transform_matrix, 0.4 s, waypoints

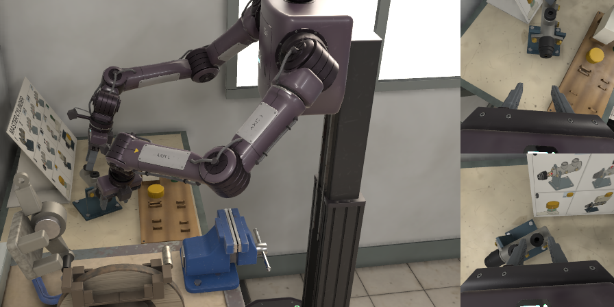R 629 -183 938, 32 2 -95, 9 -100 1, 42. L 547 28 930, 21 -42 -88, -89 -46 0, 56. Base. Camera 422 1439 1880, -12 -86 -49, -99 13 2
right matrix: 0.942 0.087 0.323 0.629 0.085 -0.996 0.020 -0.183 0.323 0.009 -0.946 0.938; gripper: 0.042
left matrix: 0.404 -0.890 0.214 0.547 -0.786 -0.457 -0.416 0.028 0.468 0.000 -0.884 0.930; gripper: 0.056
base: 0.000 0.000 0.000

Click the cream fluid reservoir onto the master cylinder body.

right matrix: 0.930 -0.179 0.321 0.606 -0.167 -0.984 -0.064 -0.191 0.327 0.006 -0.945 0.953; gripper: 0.072
left matrix: 0.412 -0.887 0.211 0.546 -0.788 -0.463 -0.407 0.029 0.458 0.002 -0.889 0.930
base: 0.000 0.000 0.001
